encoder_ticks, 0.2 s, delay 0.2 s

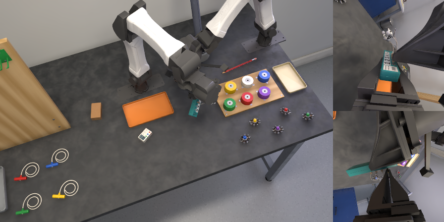R joints 21 -1 100 69 57 -14, 284 -123 962, -4 57 -82, -61 64 47, 4. L joints 81 21 117 -17 133 -101, 280 -142 928, 77 -51 -38, -4 -63 78, 29. Camera 802 -421 1863, -48 14 -87, 38 92 -6
2290,2042,3185,2830,2697,1894,4,2969,2287,3382,1851,3561,904,29

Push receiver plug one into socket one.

2289,2035,3188,2828,2697,1894,0,2969,2287,3381,1848,3561,906,19
